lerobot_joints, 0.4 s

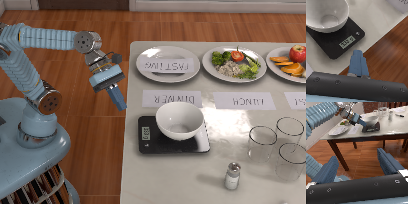R joints -20 -44 -4 124 39 57 121, 258 -124 174, 45 86 -25, 88 -47 -4, 94. L joints 88 -45 57 102 50 57 135, 514 223 102, 72 -4 -70, -7 -100 0, 0. Torso joints 198. Camera 1253 -410 922, -53 56 -64, 71 70 2
{"right_j1.pos": -19.8, "right_j2.pos": -43.5, "right_j3.pos": -3.7, "right_j4.pos": 124.1, "right_j5.pos": 39.4, "right_j6.pos": 57.3, "right_j7.pos": 120.6, "right_grip.pos": 100, "left_j1.pos": 87.6, "left_j2.pos": -44.7, "left_j3.pos": 57.2, "left_j4.pos": 101.6, "left_j5.pos": 50.2, "left_j6.pos": 57.0, "left_j7.pos": 135.4, "left_grip.pos": 0, "t1.pos": 197.8}

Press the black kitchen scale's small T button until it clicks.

{"right_j1.pos": -19.8, "right_j2.pos": -43.5, "right_j3.pos": -3.8, "right_j4.pos": 124.1, "right_j5.pos": 39.4, "right_j6.pos": 57.4, "right_j7.pos": 120.5, "right_grip.pos": 100, "left_j1.pos": 94.0, "left_j2.pos": -46.9, "left_j3.pos": 63.7, "left_j4.pos": 97.9, "left_j5.pos": 50.9, "left_j6.pos": 56.2, "left_j7.pos": 141.3, "left_grip.pos": 0, "t1.pos": 197.8}
